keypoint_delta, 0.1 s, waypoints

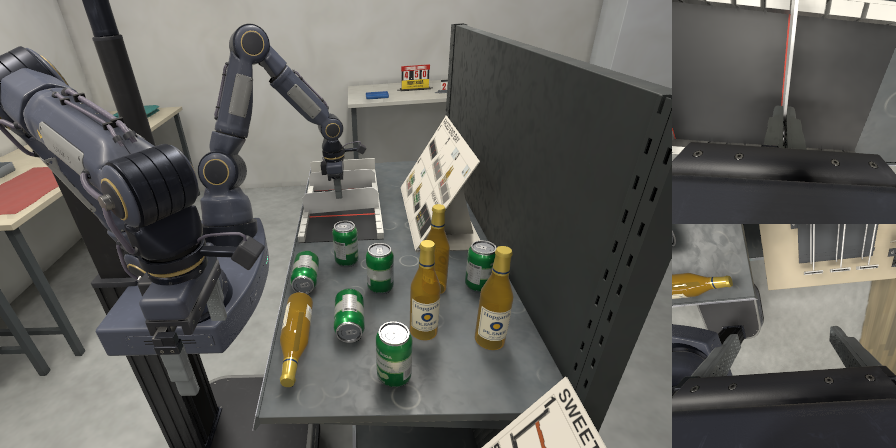R -195 376 366, 0 100 0, -3 0 -100, 110. L -32 572 1184, 5 100 0, -3 0 -100, 2. Base. Camera 652, -4 50 87, 100 7 0

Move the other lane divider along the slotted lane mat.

R500500499 L504512499491499506490499497 B501500500
